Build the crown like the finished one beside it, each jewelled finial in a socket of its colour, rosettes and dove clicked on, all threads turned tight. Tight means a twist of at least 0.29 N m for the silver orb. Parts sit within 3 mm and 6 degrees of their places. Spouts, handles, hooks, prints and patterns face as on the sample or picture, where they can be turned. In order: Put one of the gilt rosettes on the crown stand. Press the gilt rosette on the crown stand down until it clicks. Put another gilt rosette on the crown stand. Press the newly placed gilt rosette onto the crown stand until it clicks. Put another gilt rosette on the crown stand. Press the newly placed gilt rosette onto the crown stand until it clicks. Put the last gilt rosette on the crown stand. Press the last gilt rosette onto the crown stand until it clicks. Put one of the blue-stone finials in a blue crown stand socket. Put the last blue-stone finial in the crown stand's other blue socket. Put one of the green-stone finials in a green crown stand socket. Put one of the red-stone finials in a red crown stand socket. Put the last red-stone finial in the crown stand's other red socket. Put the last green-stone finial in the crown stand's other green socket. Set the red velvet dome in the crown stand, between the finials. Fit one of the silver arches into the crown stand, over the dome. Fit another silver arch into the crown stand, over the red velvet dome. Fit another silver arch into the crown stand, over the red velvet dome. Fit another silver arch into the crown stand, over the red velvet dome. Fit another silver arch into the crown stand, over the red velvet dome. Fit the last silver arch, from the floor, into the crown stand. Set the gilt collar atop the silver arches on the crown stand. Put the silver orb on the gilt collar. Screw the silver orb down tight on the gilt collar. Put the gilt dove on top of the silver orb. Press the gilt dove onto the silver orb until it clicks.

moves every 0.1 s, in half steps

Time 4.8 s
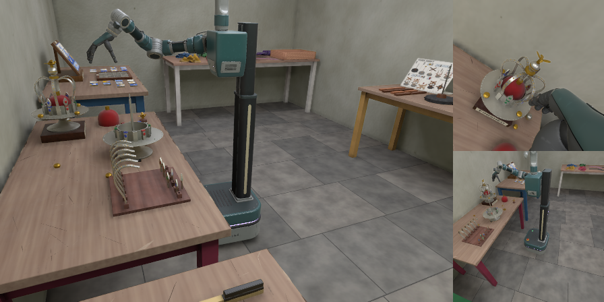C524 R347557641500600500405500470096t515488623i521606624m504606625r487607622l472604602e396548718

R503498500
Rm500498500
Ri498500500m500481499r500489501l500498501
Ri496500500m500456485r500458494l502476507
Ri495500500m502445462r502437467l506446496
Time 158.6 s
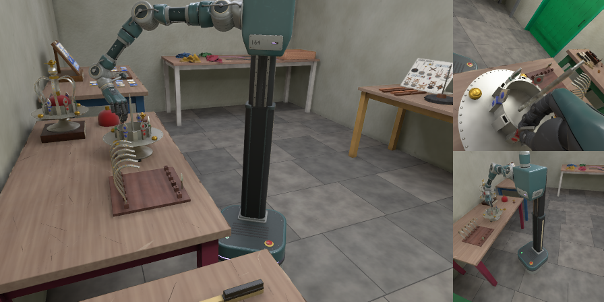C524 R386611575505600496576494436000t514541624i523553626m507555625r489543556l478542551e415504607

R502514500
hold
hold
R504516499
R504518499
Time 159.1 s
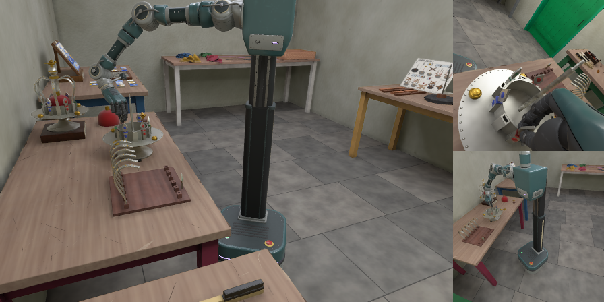C524 R386612575505600496576494436000t514541624i523553626m507555625r489543556l478542551e415505606

Rt507542473i495477488m497479487
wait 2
R502516498t504523490i498488495m499489495
R502514498t501500500i500499500m501500500
R504512499t500499500i499501500
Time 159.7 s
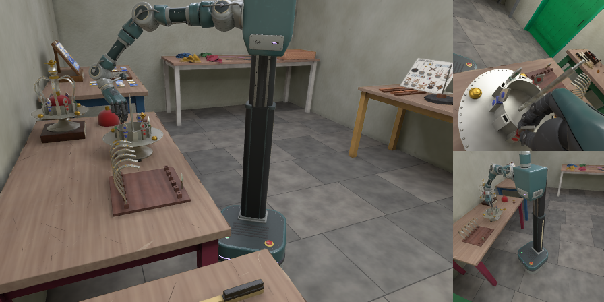C524 R386612575505600496576494436000t514541624i524553626m507555625r489543556l478542551e415506606

R504506501t500499500i499501500m500501500
R504494501t500499499i499502499m500501499
R504488501t500498499i500502499m500503499
R504476501t501492499i500508499m499508499r500499502l501498502
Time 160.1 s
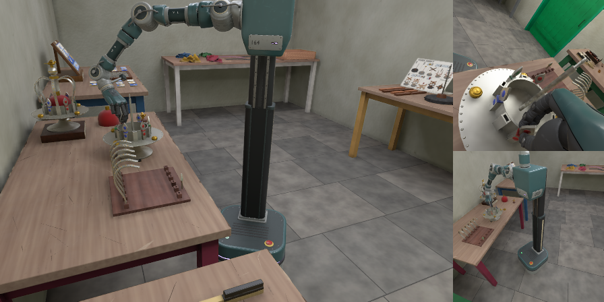C524 R386612575505600497576494436004t514538624i523556625m508558625r489543556l478542551e415505607

R506464501t501493500i500506500m499506500r500498506l501498503
R506446497t501495501i500504500m499502501r500499505l501498506
R505428493t501499501
R508410485500498500500r500500502
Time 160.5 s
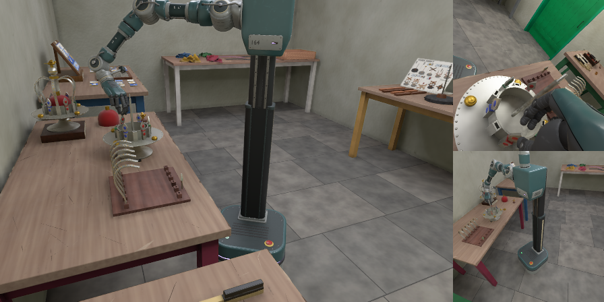C524 R386601575505600496576494436016t515531624i523562625m506563625r490541562l479539557e416496612

R511400475500496500500r500500502l500500502
R515404460500494500500r500500502l500500502
R520420442500492500500r500500502
R527450421500488500500e497510496
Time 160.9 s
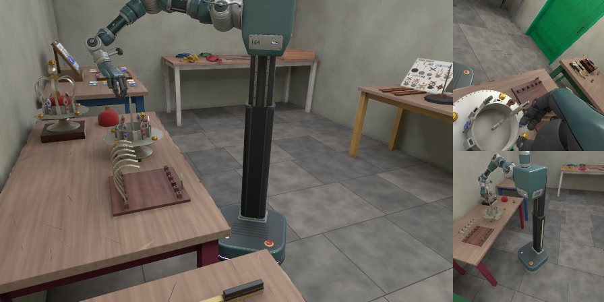C524 R388583568504600497579495439016t515531624i523562625m506562625r490541564l478539559e419486618

R533480406502484500500r500499501
R538508396502480500500r500499501
R545526393500478500500
R551538394500476502500r500500501
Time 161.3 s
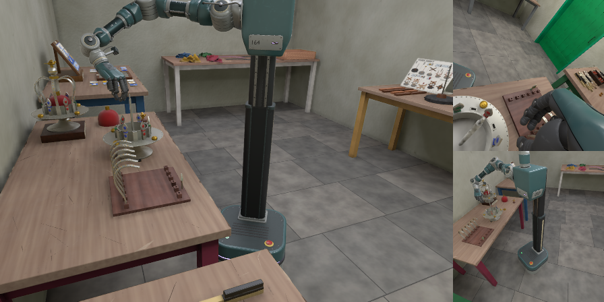C524 R397581544504600498587495451016t515531624i523562625m506562625r490540565l478539559e416495611

R554544398500476502500
R559546405500476502500
R565546408500476502500
R572546413500476502500
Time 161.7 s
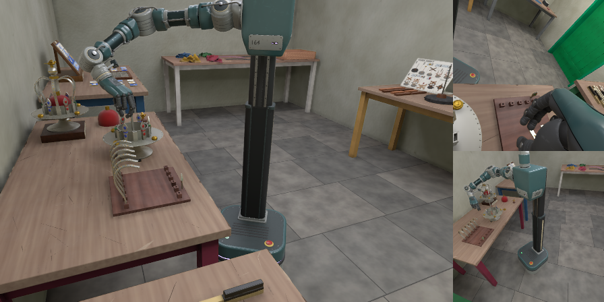C524 R409591523503600500595497468016t515531624i523562625m506562625r490540566l478539559e414511596

R576544417500476502500
R583544424500476502500
R588546429498476502500e519546422
R591548436497478504500
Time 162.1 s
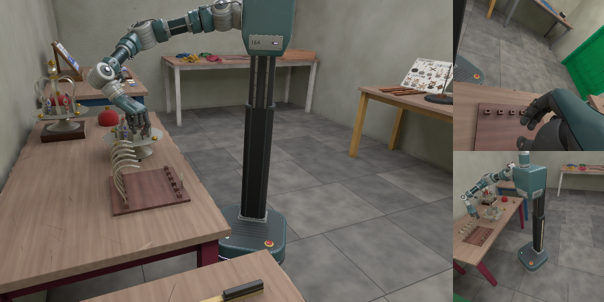C524 R427601505503600500599497486016t515531624i523562625m506562625r490540566l478539559e417524579

R591550440499478504500
R592554446500480502500
R593558450500482500500
R589556455498484502500
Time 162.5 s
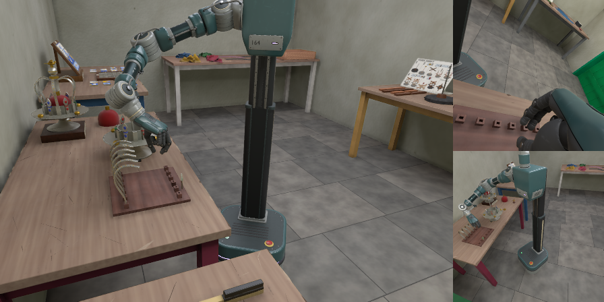C524 R447613492501600500600499502016t515531624i523562625m506562625r490540566l478539559e424533563

R584552461498488502500
R571542469498494500500
R556532477500496500500
R536522487
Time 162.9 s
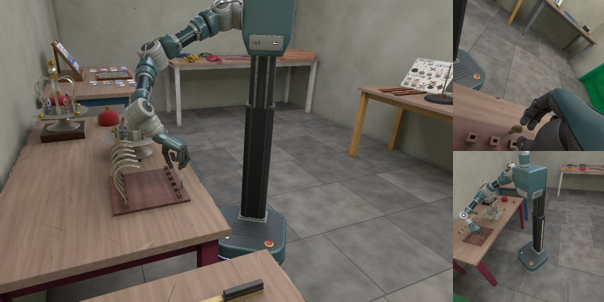C524 R462623485501600500600499508016t515531624i523562625m506562625r490540566l478539559e433541553

R521512493
R510504499
hold
hold
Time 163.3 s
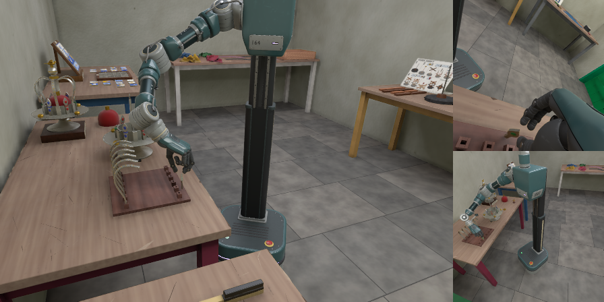C524 R465625484500600500600500508016t515531624i523562625m506562625r490540566l478539559e434542552

hold
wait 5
R504508503500496500500
R507520505
R509530505498496502500
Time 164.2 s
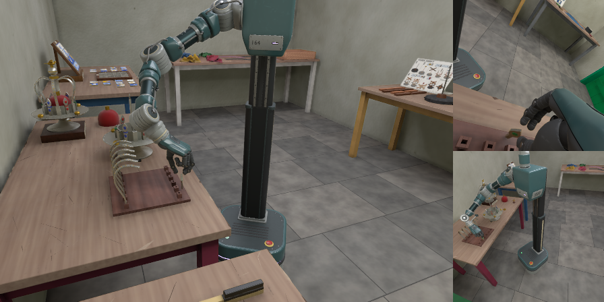C524 R466627484501600500599499510016t515531624i523562625m506562625r490540566l478539559e436543551

R505532505498496502500
R504528503
R504524501
R502516500
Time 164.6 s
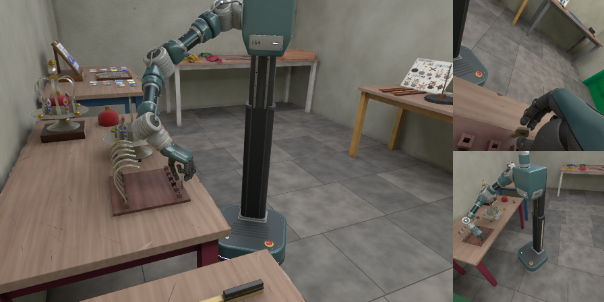C524 R466634484500600499599500512016t515531624i523562625m506562625r490540566l478539559e439546549

R502508502
hold
hold
hold
Rt500505500i501496500m500495500
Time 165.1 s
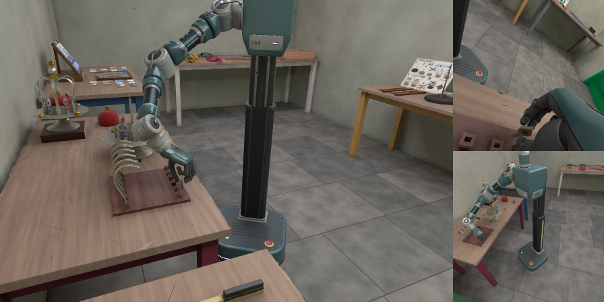C524 R466635484500600499599500512016t515531624i523562625m506562625r490540566l478539559e439547549

hold
Rt500505500i500496500m500494500
Rt500505500i500495500m500494500
Rt500504500m500494500
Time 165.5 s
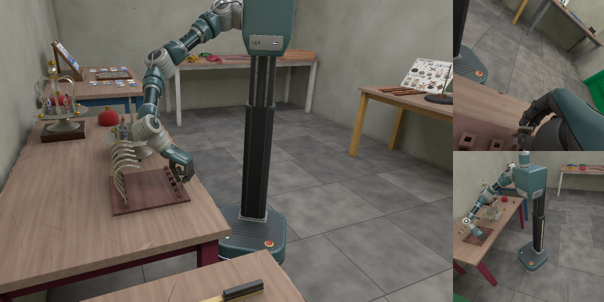C524 R466635484500600499599500512005t515536624i524558625m506556626r490540566l478539559e439547549

Rt500505500i500495500m500495500
Rt500504498i499499499m500498498
Rt501511496i499496498m499496497r500500498l501500499
Rt502517493i498494497m499493495r500500497l501500497
